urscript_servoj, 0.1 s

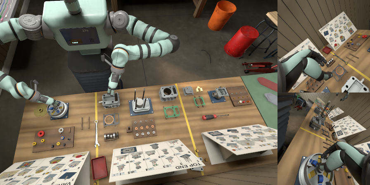R joints 87 84 -114 122 -74 17 146, 368 -226 97, -10 7 -99, 48 88 1, 9, tips 13 24 104, 13 55 106, 6 37 59. L joints 65 72 -45 137 92 -87 102, 406 134 279, -5 -26 -97, -98 17 0, 30, tips 13 -18 105, 18 -61 105, 4 -60 105. Torso joints 278. Base. Camera 775 202 965, -43 10 -89, 14 99 5
servoj([1.5104, 1.4609, -1.9956, 2.1324, -1.2979, 0.3036, 2.5511]) # right
rq_move(226) # right
set_thumb([0.013, 0.024, 0.104]) # right
set_index([0.013, 0.055, 0.106]) # right
set_middle([0.006, 0.037, 0.059]) # right
servoj([1.1359, 1.2604, -0.7770, 2.3958, 1.6045, -1.5242, 1.7733]) # left
rq_move(161) # left
set_thumb([0.013, -0.018, 0.105]) # left
set_index([0.018, -0.061, 0.105]) # left
set_middle([0.004, -0.060, 0.105]) # left
set_torso([0.278])
set_base([0.000, 0.000, 0.0000])

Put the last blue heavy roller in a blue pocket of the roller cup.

servoj([1.5697, 1.4169, -1.9804, 2.0860, -1.3589, 0.3382, 2.4981]) # right
set_index([0.013, 0.055, 0.105]) # right
set_middle([0.006, 0.037, 0.061]) # right
servoj([1.1354, 1.2592, -0.7774, 2.3931, 1.6041, -1.5236, 1.7710]) # left
set_index([0.018, -0.060, 0.105]) # left
set_middle([0.004, -0.061, 0.105]) # left
set_base([0.000, 0.000, -0.0001])
